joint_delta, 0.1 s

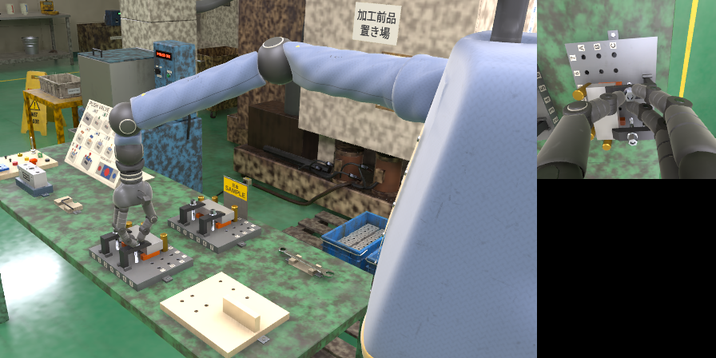R joints 92 28 -116 69 -68 10 68, 931 -266 88, -1 -1 -100, 44 90 -1, 5, tips 0 -13 176, 15 18 179, -15 10 178. Torso joints 839. Base. Camera 48 773 825, 38 -84 -38, -90 -43 4

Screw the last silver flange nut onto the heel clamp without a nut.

R473509557491465469729501t500498501i500501500m500502501 B500500500
